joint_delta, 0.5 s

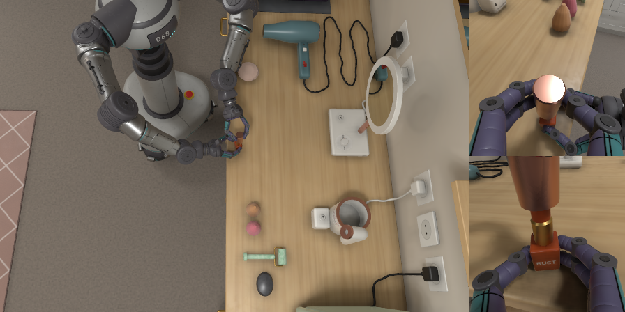R joints 98 26 41 69 59 -33 -45, 497 -59 774, 49 82 -29, 86 -51 0, 16, tips 0 -15 96, 8 12 96, -8 12 97. L joints 109 5 63 78 55 38 -17, 498 -54 848, 76 -33 -55, -45 -89 -8, 14, tips 0 14 96, 8 -10 96, -8 -12 97. Torso joints 159. Camera 739 -396 1945, -18 25 -95, 71 71 5

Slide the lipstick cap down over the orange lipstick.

R500500500500500500500485t500518491i500486494m500486494 L487487489504456515527487t500487495i500509496m500513495
